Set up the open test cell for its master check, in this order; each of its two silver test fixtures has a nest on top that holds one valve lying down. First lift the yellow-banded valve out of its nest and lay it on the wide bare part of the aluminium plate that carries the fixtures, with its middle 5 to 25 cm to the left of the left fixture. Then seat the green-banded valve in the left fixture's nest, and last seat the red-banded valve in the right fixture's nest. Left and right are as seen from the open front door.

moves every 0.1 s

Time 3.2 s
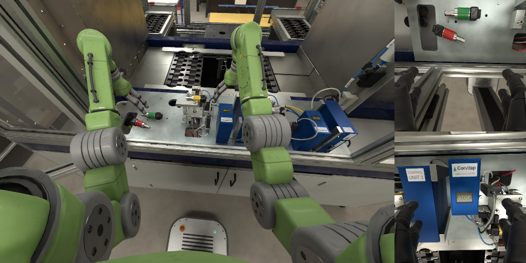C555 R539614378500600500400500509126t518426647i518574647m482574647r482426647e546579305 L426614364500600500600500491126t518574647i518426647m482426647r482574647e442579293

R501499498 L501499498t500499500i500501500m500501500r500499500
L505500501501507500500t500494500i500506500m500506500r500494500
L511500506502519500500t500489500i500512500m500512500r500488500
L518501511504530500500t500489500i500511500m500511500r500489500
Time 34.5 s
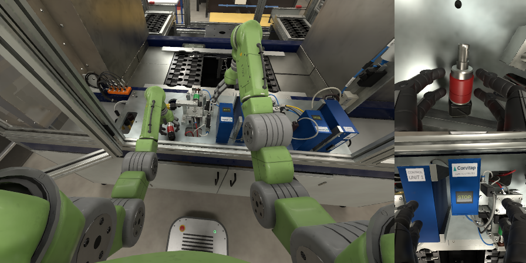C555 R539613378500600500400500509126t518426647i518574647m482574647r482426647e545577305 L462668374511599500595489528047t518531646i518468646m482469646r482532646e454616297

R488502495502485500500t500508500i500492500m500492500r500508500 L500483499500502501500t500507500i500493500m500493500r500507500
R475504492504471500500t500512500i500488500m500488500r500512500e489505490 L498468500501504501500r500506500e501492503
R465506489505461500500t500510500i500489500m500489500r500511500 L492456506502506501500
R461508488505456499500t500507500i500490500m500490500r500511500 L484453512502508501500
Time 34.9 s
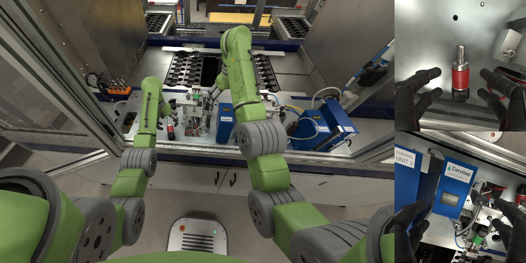C555 R528615375499600505406501466105t518439647i518560647m482560647r482440647e542579301 L460655376510599502597490521060t518538646i518462646m482463646r482537646e453612299

R460509489505454498500t500505500i500489500m500489500r500511500 L476455519503510502500
R461510490506455498500t500505500i500489500m500489500r500511500 L471460524504510503500
R461511490506455497500t500506500i500489500m500489500r500511500 L469463528504510504500
R462512490506455496500t500507500i500489500m500489500r500511500 L468464528505510504500
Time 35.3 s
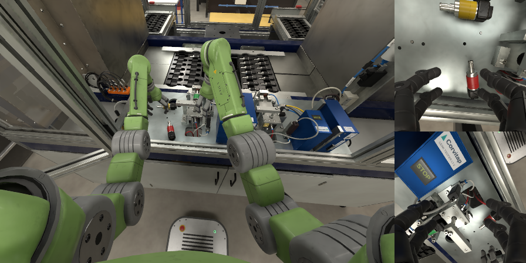C555 R512619371498599512447510416084t518447647i518547647m482547647r482453647e535584295 L448638387506600505600493506060t518538646i518462646m482462646r482538646e449600309

R463513491506455495500t500508500i500489500m500489500r500511500 L468465527505511504500
R464513491506455495500t500509500i500489500m500489500r500511500 L467465526505511505500
R464515492507455494500t500509500i500495500m500495500r500505500 L468464527505511505500
R465517493507455493500t500509500i500495500m500495500r500504500 L468464527505510505500
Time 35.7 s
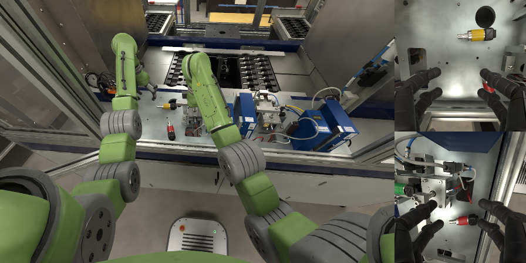C555 R496626369496598520510520403063t518458647i518537647m482537647r482464647e529589290 L434624399502599510600499490060t518538646i518462646m482462646r482538646e444588319

R466519494507456492500t500509500 L468464527505510505500
R467520496508456491500t500504499i500491498m500491498r500509498 L469465527505510505500
R468522497508456490500t500513497i500478494m500478494r500523494 L472469524505509505500
R469524496508456489500t500504499i500497499m500497499r500503499 L478475519504508505500
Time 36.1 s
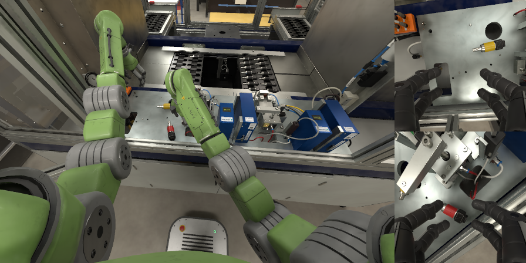C555 R482635368495596527569522431036t518470645i518522644m482522644r482478644e524593286 L421611410498599515597506477060t518538646i518462646m482462646r482538646e438573327

R470525497508456489500t500499501i500508502m500508502r500492502 L488485509
R471526498508456488500 L497493502
R472528499508457487500i500507501m500507501r500493501 Le500496498
R474528500508458487500 Le501497499
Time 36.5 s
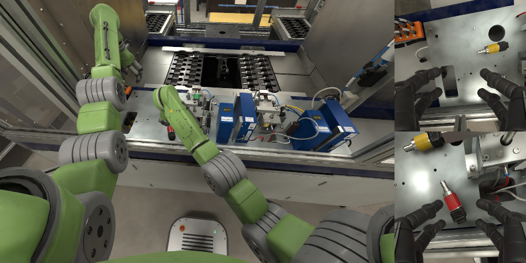C555 R470646368494594533599510488051t518466647i518533647m482533647r482467647e519596284 L419608412496598517596508475060t518538646i518462646m482462646r482538646e437567328

R479527500508463488500 L502500498501500500500
R485522501507470490500
R493514500504483495500
R498504499502494499500
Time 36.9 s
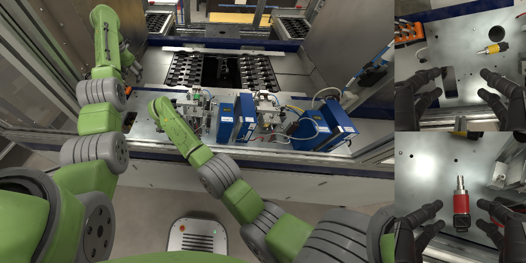C555 R464654369493592538597498524052t518466647i518534647m482534647r482466647e516599284 L419609412496598518596508475060t518538646i518462646m482462646r482538646e437567328

hold
hold
L501499497
hold
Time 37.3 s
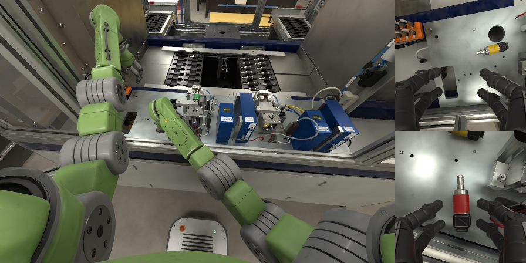C555 R464654369492592538597498524052t518466647i518534647m482534647r482466647e516600283 L419609412496598518596508475060t518538646i518462646m482462646r482538646e437567328

R502498499
R503498498
hold
hold
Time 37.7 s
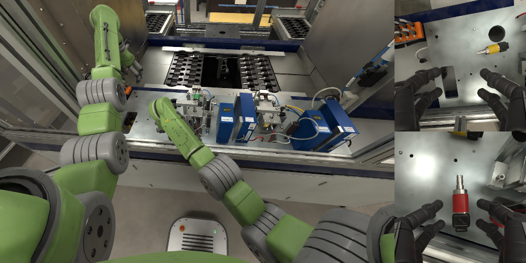C555 R464654368492592538597498523052t518466647i518534647m482534647r482466647e517600283 L419609412496598518596508475060t518538646i518462646m482462646r482538646e437568328

hold
hold
R500512504t500501500i500499500m500499500r500501500
R499525509500499500500
R500529510
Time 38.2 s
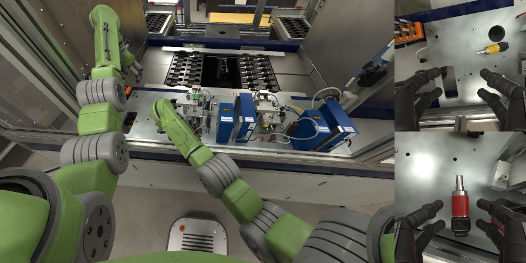C555 R464659371493592538597498524051t518466647i518533647m482533647r482466647e516601285 L419609413496598518596508475060t518538646i518462646m482462646r482538646e437568328

R500522508
R500512504
R501504500
hold
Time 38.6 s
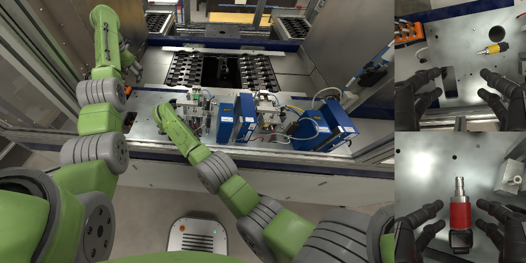C555 R463665373492592538597498524051t518467647i518533647m482533647r482467647e515602287 L419609412496598517596508475060t518538646i518462646m482462646r482538646e437568328

hold
R500503501t500501500
R500507503t500505499i500493499m500493499r500507499
R501506502t500503500i500498500m500498500r500502500
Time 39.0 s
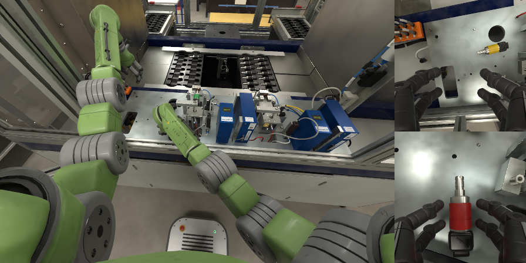C555 R463667374492592538597498524047t518468647i518532646m482532646r482468646e515602288 L419609413496598518596508475060t518538646i518462646m482462646r482538646e437568328

R501502500t500505500i500495500m500495500r500505500
Rt500505500i500496500m500496500r500504500
Rt500505500r500505500
Rt500505500i500496500m500496500r500504500
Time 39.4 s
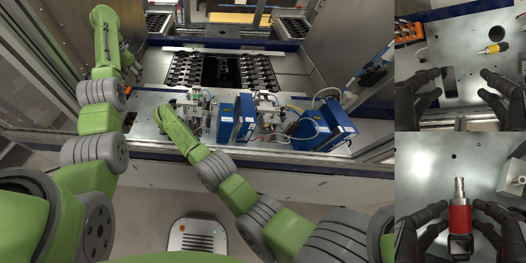C555 R463668374492592538597498524036t518474647i518527646m482527646r482473646e515602288 L419609412496598518596508475060t518538646i518462646m482462646r482538646e437568328

Rt500505500i500496500m500496500r500504500
Rt500500499i500496500m500501500r500499500
Rt500508497i500489497m500489497r500511497
Rt500517494i500477492m500476492r500524492
Rt500524491i500469486m500467486r500533486
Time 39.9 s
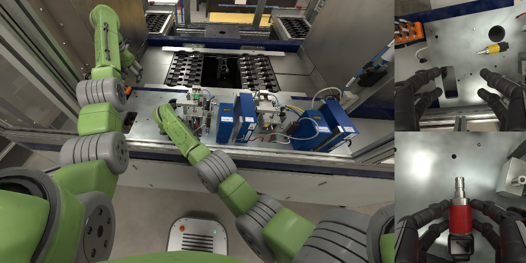C555 R463668374492592538597498524029t519478646i518523646m482524646r482476646e515602288 L419609412496598518596508475060t518538646i518462646m482462646r482538646e437568328

hold
Rt500521491
hold
hold
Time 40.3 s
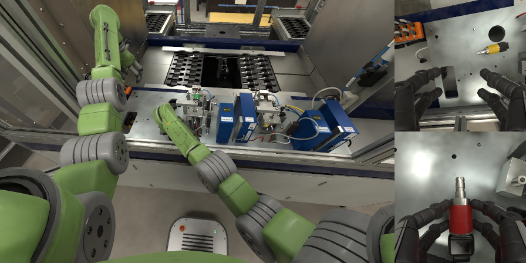C555 R463668374492592538597498524028t519479646i518523646m482524646r482477646e515602288 L419609412496598518596508475060t518538646i518462646m482462646r482538646e437568328

R501485499
R502471499e500493502
R502454500
R505447499
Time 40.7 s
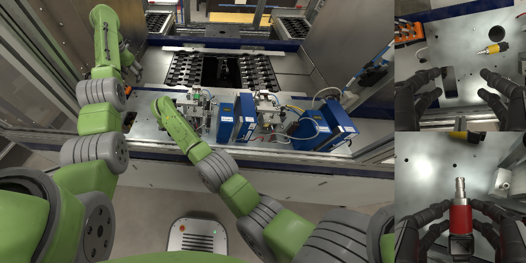C555 R464655374492592538597498524028t519479646i518523646m482524646r482477646e515600287 L419609412496598517596508475060t518538646i518462646m482462646r482538646e437567328

R509441501500501500500
R515443502
R522446504499502499500
R528449506499502499500
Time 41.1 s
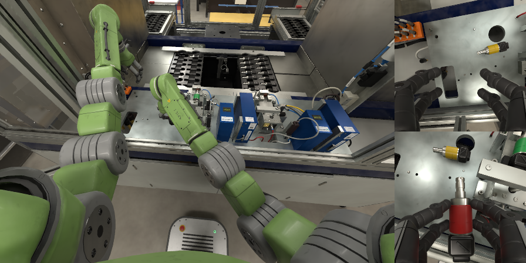C555 R470633376493592538597498523028t519479646i518523646m482524646r482477646e517591288 L419609412496598518596508475060t518538646i518462646m482462646r482538646e437567328

R535454508500502499500
R541459509500503500500
R546466510499503500500
R550472512499503499500e518491511 Le500497501
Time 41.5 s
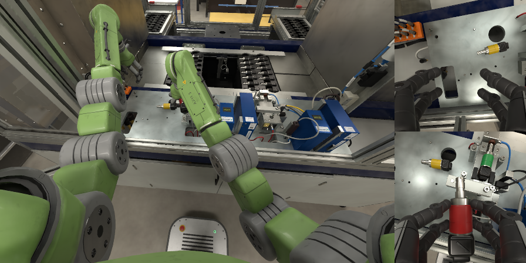C555 R487617380494592538598498519028t519479646i518523646m482524646r482477646e524584290 L419609412496598518596508475060t518538646i518462646m482462646r482538646e437567328

R552478512500504499500
R554482513500504499500
R555486513500504499500
R555490513500504499500
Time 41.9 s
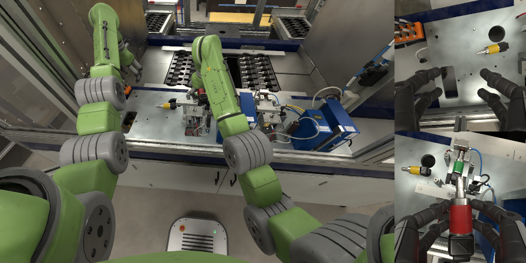C555 R509610386497592539599498514028t519479646i518523646m482524646r482477646e532582293 L419608412496598518596508475060t518538646i518462646m482462646r482538646e436566328

R555494512500504499500
R556496513500504500500
R556499513500504500500
R555500513500504499500
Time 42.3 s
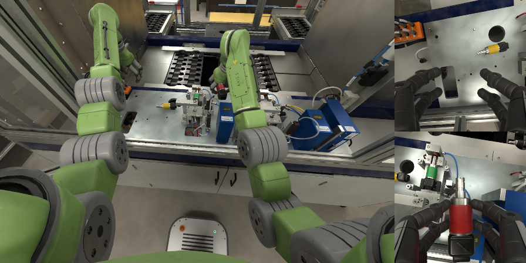C555 R531610392499592538600498509028t519479646i518523646m482524646r482477646e542581296 L419608412496598518596508475060t518538646i518462646m482462646r482538646e436566328

R555502512500504499500
R556502512500504499500
R556504512500503499500
R555503513501503500500
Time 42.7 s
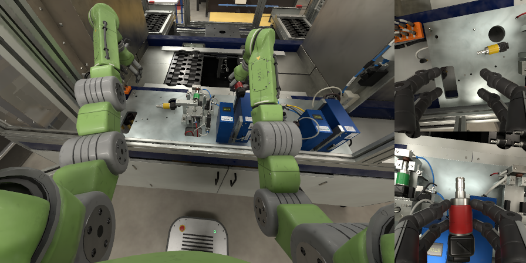C555 R554611398502593538600496504028t519479646i518523646m482524646r482477646e551580300 L419608412496598518596508475060t518538646i518462646m482462646r482538646e436566327

R555503513501504500500
R555503512501504499500
R555505512501504499500
R554508512501504499500t499520492i501469486m501468486r501531486
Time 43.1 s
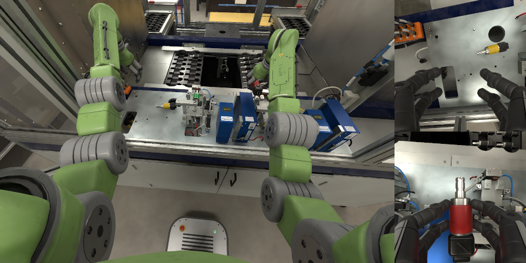C555 R577614404504592538600496498028t519479646i518523646m482524646r482477646e561577305 L418608412496598518596508475060t518538646i518462646m482462646r482538646e436566327

R553512512501504500500
R551517511501503500500
R547525510501503499500
R541532509501503499500
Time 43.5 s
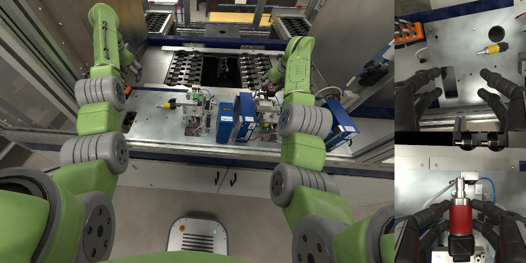C555 R597623409506592538600496494028t518479646i518523646m482524646r482477646e571575311 L418608412496598518596508475060t518538646i518462646m482462646r482538646e436566327

R531539506
R521542504501502499500
R510539501
R503529499
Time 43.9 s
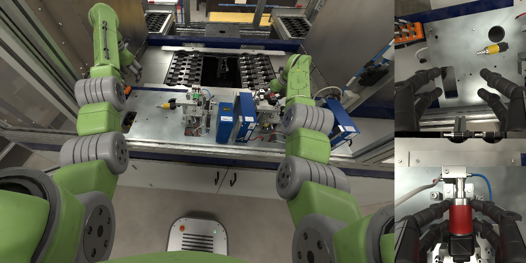C555 R605640412507592537600495491028t518479646i518523646m482524646r482477646e576579314 L418608412496598518596508475060t518538646i518462646m482462646r482538646e436566327

R499516498501500500500
hold
hold
hold
hold
